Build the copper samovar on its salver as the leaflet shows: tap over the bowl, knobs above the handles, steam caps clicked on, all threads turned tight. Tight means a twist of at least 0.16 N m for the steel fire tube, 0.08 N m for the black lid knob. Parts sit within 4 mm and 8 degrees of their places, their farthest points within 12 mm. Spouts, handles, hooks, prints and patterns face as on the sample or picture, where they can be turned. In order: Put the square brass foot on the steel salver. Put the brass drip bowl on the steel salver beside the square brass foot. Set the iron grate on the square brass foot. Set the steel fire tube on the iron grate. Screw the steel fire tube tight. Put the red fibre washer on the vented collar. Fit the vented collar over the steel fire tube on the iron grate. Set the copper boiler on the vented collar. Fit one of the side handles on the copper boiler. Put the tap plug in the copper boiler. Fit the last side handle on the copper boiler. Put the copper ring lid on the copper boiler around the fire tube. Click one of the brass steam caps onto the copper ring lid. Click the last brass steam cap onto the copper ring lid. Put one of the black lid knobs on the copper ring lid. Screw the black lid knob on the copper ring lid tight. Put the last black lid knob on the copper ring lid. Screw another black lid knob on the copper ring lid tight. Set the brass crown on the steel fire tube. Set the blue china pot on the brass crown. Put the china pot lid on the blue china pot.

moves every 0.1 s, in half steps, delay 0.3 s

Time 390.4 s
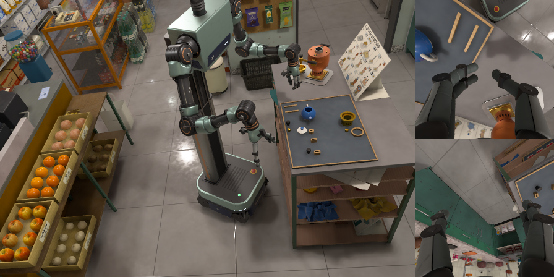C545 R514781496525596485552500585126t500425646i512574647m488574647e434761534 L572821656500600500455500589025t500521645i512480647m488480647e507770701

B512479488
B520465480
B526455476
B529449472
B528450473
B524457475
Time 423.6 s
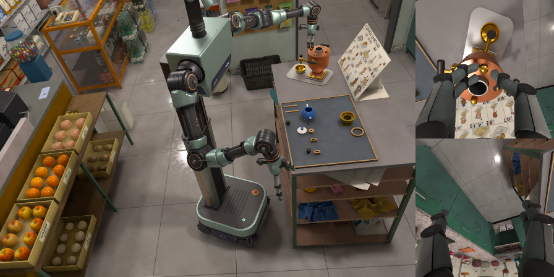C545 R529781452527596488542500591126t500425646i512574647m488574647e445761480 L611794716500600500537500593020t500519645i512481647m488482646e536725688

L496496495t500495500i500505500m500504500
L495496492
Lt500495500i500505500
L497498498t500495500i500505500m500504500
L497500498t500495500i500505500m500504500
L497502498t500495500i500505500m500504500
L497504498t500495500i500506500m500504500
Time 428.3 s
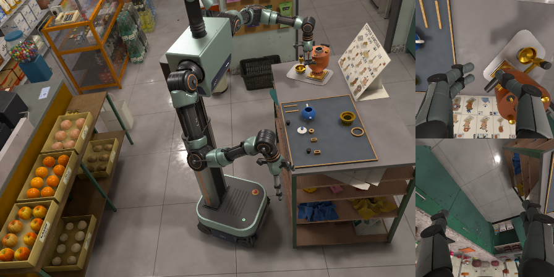C545 R529781452527596488542500591126t500425646i512574647m488574647e445761480 L595801679497600501498499600037t500527645i512473647m488474647e522721699

L441540396500468500500
L444540396500468500500
L444542396501468498500
L442542392499468497500
L443540398498470499500
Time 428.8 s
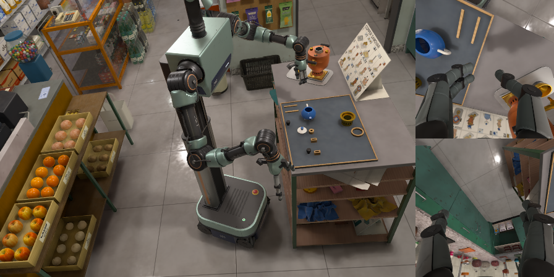C545 R529781452527596488542500591126t500425646i512574647m488574647e445761480 L581811654498600501472499596037t500527645i512473647m488474647e514740692

L443542398500470500500
L442546395500468500500
L445546399501468498500
L448548405499470497500
L456542422499474497500
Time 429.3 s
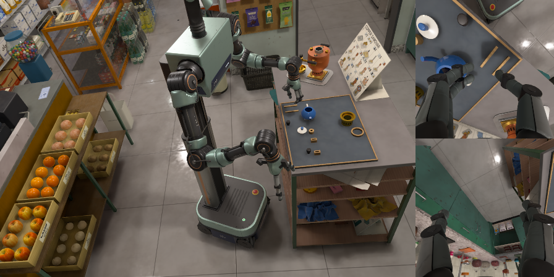C545 R529781452527596488542500591126t500425646i512574647m488574647e445761480 L566824623499600500443499582037t500527645i512473647m488474647e499765666

L470532449500482500500
L482522472500490500500
L491512488498494499500
hold
hold
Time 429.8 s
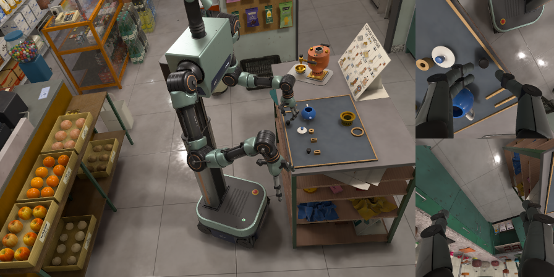C545 R529781451527596488542500591126t500425646i512574647m488574647e445761480 L556834603500600500426499568037t500527645i512473647m488474647e484774638

hold
hold
hold
hold
hold
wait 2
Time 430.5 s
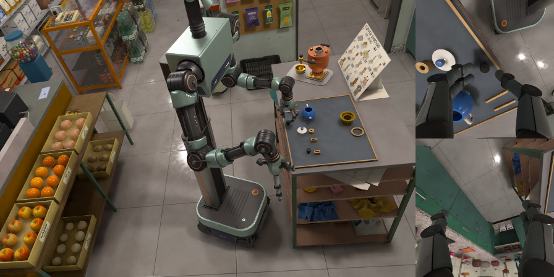C545 R529781451527596488542500591126t500425646i512574647m488574647e445761480 L555835602500600500425500566037t500527645i512473647m488474647e483774636

hold
hold
L500514504502500501500
L500530507
L500536504
L499530502
L499518502
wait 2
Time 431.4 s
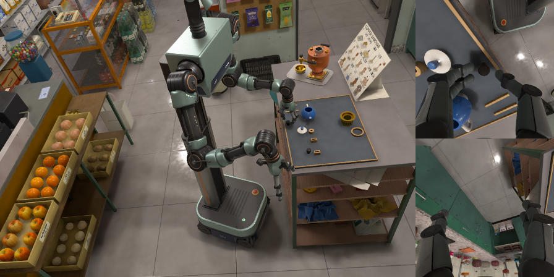C545 R529781451527596488542500591126t500425646i512574647m488574647e445761480 L555840603499600501425499566037t500527645i512473647m488474647e484774636

hold
Lt500495500i500505500m500505500
hold
Lt500495500i500505500m500505500
Lt500495500i500505500m500505500
Lt500495500i500505500m500505500
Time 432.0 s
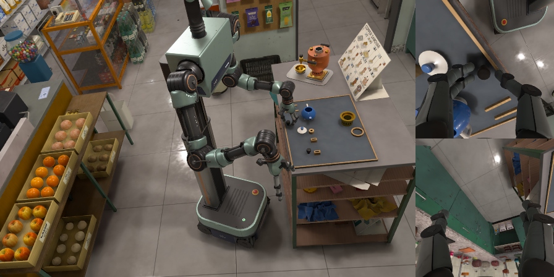C545 R529781451527596488542500591126t500425646i512574647m488574647e445761480 L555843603500600500425499566033t500525645i512475647m488476647e484774636

Lt500495500i500505500m500505500
Lt500495500i500505500m500505500
Lt500495500i500505500m500505500
Lt500500499i500501500m500505500
Lt500497499i500503499m500502499
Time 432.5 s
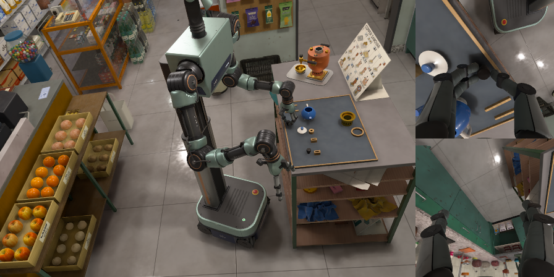C545 R529781451527596488542500591126t500425646i512574647m488574647e445761480 L555843603500600500425499566019t500518645i512482647m488483647e484774636

Lt500493497i500505498m500504498
Lt500489496i500507497m500506497
Li500507497
Li500508497m500507497
hold
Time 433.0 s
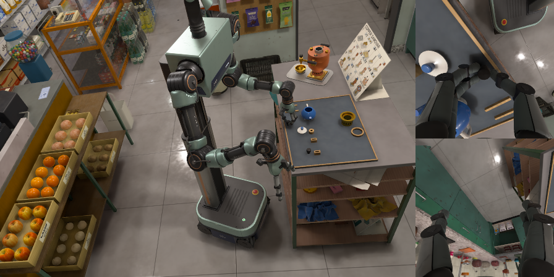C545 R529781451527596488542500591126t500425646i512574647m488574647e445761480 L555843603500600500425499566016t500517645i512484647m488485647e484774636

hold
L499482502500498500500m500506498
L501464505500494500500
L508452514500478500500
L514446527500460500500
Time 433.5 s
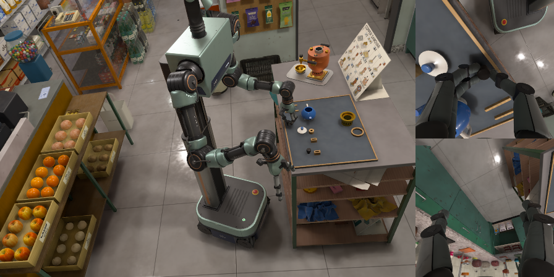C545 R529781451527596488542500591126t500425646i512574647m488574647e445761480 L555843603499600501425499566015t500516645i512484646m488485646e484774636

L523448540500446500500
L530454551500438500500
L534458556500436500500
L536462560500436500500
L536466560500436500500
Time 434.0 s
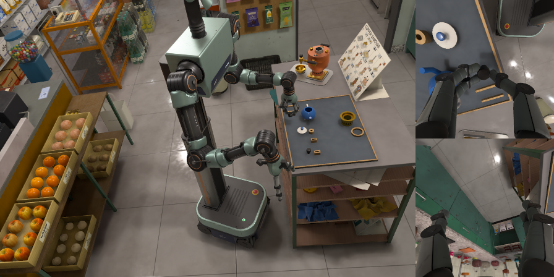C545 R529781451527596488542500591126t500425646i512574647m488574647e445761480 L559830609500600501408499539015t500516645i512484646m488485646e487773642

L535470561501436498500
L537470562501436498500
L537470562500436500500
L539468563500434500500
L537470562500434500500
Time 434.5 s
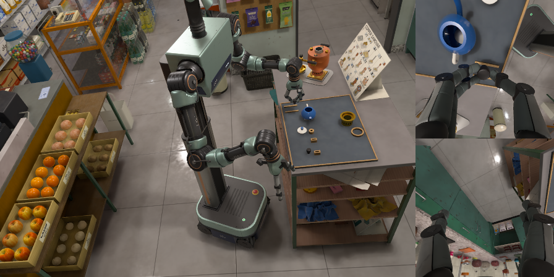C545 R529781451527596488542500591126t500425646i512574647m488574647e445761480 L569821625500600501402500482015t500516645i512484646m488485646e499767662

L539468563500434500500
L537470562501436498500
L537468562501436498500
L536468564500436500500
L539468563498436499500
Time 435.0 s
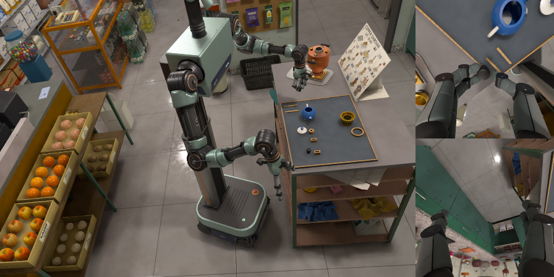C545 R529781452527596488542500591126t500425646i512574647m488574647e445761480 L579813641499600501429500430015t500516645i512484646m488485646e510754680

L539468563499434497500
L539468563501434498500
L535468561500436500500
L535468561500436500500
L537468562501436498500
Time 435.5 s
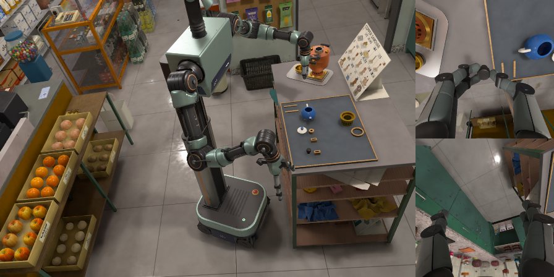C545 R529781452527596488542500591126t500425646i512574647m488574647e445761480 L590805658500600500481500402015t500516645i512484646m488485646e518738692

L537468562501436498500
L535470561500436500500
L535472561500436500500
L537474562501436498500
L535480561503436499500
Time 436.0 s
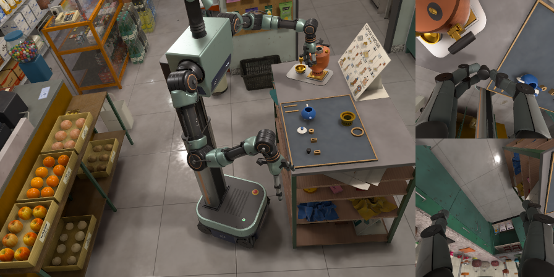C545 R529781452527596488542500591126t500425646i512574647m488574647e445761480 L600798675500600500538500408015t500516645i512484646m488485646e523728695

L535484558500436500500
L532490552500440500500
L529494548501444498500
L519500535503458499500
L511500521503474499500
